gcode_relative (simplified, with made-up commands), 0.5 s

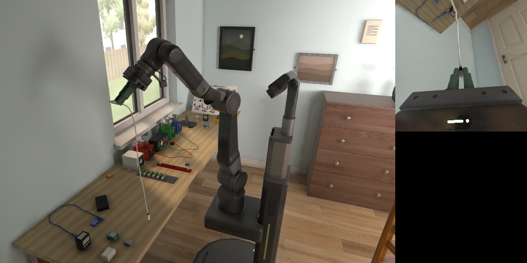R 379 428 610, 43 57 -70, -81 58 -2, 10. Base. Camera -171 1144 870, 32 -86 -40, -94 -35 1

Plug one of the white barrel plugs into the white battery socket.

G91 G1 X0.7 Y0.8 Z29.1 A5.8 B-4.2 C-0.2 S0.0
